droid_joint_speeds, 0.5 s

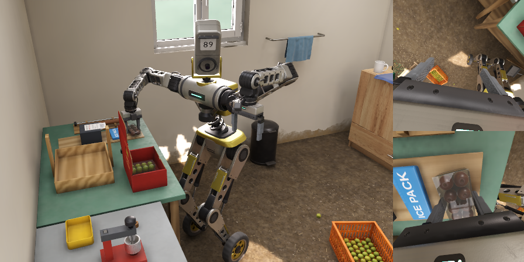R joints 113 98 -124 132 -100 84 -40, 276 -367 26, 0 0 -100, -97 23 0, 60. L joints 13 129 -7 92 129 -96 -2, 311 482 310, 0 0 -100, 0 -100 0, 110. Torso joints 354. Base. Camera 1307 1242 909, -62 -65 -43, -72 70 -1

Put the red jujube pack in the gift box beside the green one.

[0.12, -0.31, 0.30, 0.01, 0.39, 0.23, 0.08, 0.48, 0.00, 0.00, 0.00, 0.00, 0.00, 0.00, 0.00, 0.00, 0.000, 0.000, 0.000, 0.000]
